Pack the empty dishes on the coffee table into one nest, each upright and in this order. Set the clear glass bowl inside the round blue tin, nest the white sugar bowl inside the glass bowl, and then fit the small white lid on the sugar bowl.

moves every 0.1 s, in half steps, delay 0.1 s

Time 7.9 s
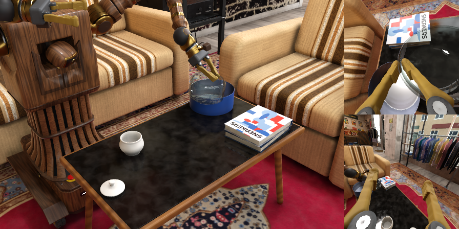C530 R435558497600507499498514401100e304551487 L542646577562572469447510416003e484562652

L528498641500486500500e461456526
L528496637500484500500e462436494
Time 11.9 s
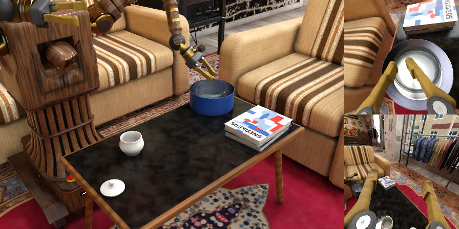C530 R435558497600507499498514401100e304551487 L537656594569565469452509413020e482556648

L398504400501514514500e504470402
L396504398499514514505e502474398
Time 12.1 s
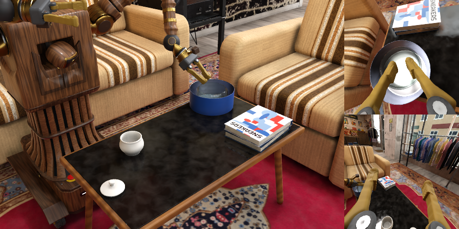C530 R435558497600507498497514401100e304551487 L529656586565568467449508415020e482554641

L396504398499514514500
L398504398499514514500
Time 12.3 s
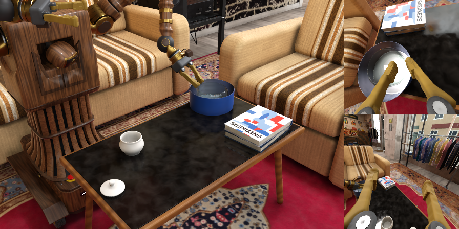C530 R435558497600507498497514401100e304551487 L521656577561570464445506417025e483553634

L400504395499514516500
L402504395499514516500e479478383
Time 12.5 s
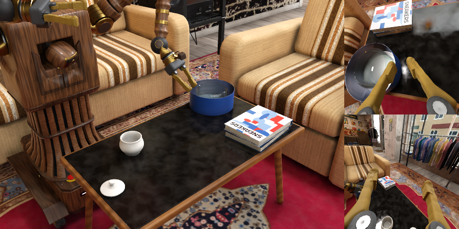C530 R435558497600507498497514401100e304551487 L512656569557573462442503419025e483552626

L400504395499514514500
L396504398501514514500
